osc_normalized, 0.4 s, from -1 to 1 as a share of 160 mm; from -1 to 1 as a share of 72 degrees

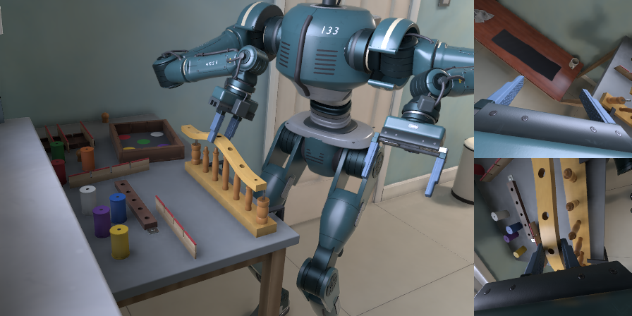R 419 -51 169, 38 -15 -91, -85 32 -41, 31. L 404 391 205, 63 6 -78, 9 -100 -1, 110. Base. Camera 1214 630 586, -72 -56 -41, -63 77 5

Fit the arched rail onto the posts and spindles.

[-0.143, 0.048, -0.048, 0.000, 0.000, 0.000, 0.99, 0.000, 0.000, 0.000, 0.000, 0.000, 0.000, -1.00, 0.000, 0.000, 0.000]
